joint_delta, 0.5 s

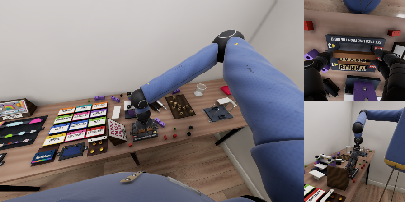R joints 96 1 -114 128 -69 -17 100, 453 124 65, 12 5 -99, -39 92 0, 111, tips 0 -69 177, 15 66 178, -15 63 178. Torso joints 807. Base. Camera 134 12 754, 66 12 -74, 18 -98 0

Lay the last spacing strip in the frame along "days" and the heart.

R495496495497500490505485t500508501i500492500m500497501 B500500500
